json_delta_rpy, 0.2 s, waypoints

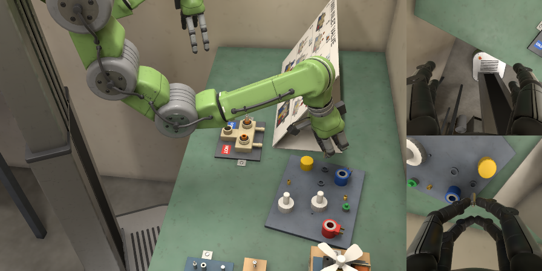R 580 -290 92, 30 0 -95, -2 100 0, 5, tips 18 -12 147, 18 9 147, -18 6 146, -18 -6 146. L 349 205 190, 0 0 -100, 0 -100 0, 126, tips 18 74 147, 18 -74 147, -18 -74 147, -18 74 147. Base. Camera 136 -987 908, 12 72 -69, 96 -25 -9

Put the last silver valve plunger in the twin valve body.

{"right": {"position": {"x": -40.1, "y": 17.5, "z": 27.1}, "rotation": {"roll": 0.0, "pitch": 0.1, "yaw": -1.5}, "grip": 0.00, "thumb": {"thumb_x": 0.0, "thumb_y": 6.4, "thumb_z": -2.4}, "index": {"index_x": 0.0, "index_y": -10.6, "index_z": -4.2}, "middle": {"middle_x": 0.0, "middle_y": -5.9, "middle_z": -2.8}, "ring": {"ring_x": 0.0, "ring_y": 6.0, "ring_z": -2.8}}, "left": {"position": {"x": -0.3, "y": 0.3, "z": 0.1}}}
